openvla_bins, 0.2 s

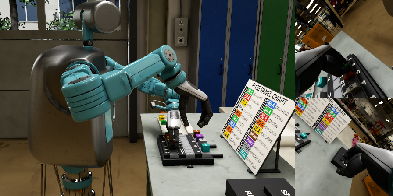R 141 75 1014, -1 97 24, 100 -1 7, 27, tips 15 26 124, 21 68 126, 4 68 125. L 99 189 1317, 0 99 15, -6 -15 99, 7, tips 14 -36 124, 20 -58 125, 3 -58 125. Base. Camera 559, 1 -97 -24

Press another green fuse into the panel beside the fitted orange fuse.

128 128 128 128 128 128 72 128 128 128 128 128 128 128 128 128 128 126 127 128 128 128 26 128 130 128 128 126 128 128 127 128 128 128 128
